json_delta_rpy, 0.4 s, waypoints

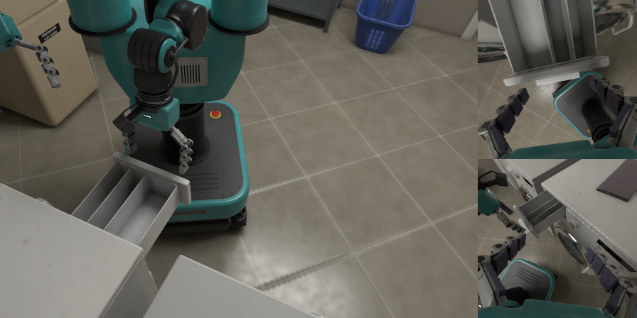R 367 -280 826, 64 37 -67, 24 -93 -28, 116. L 438 -40 704, 15 -8 -99, -49 -87 -1, 116. Camera 935 49 1324, -62 11 -78, 11 99 6

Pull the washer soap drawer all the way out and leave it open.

{"right": {"position": {"x": -0.2, "y": 0.0, "z": 0.1}, "rotation": {"roll": -0.1, "pitch": 0.0, "yaw": 0.0}}, "left": {"position": {"x": -3.8, "y": 1.7, "z": 81.5}, "rotation": {"roll": -7.6, "pitch": -13.7, "yaw": 0.9}}}
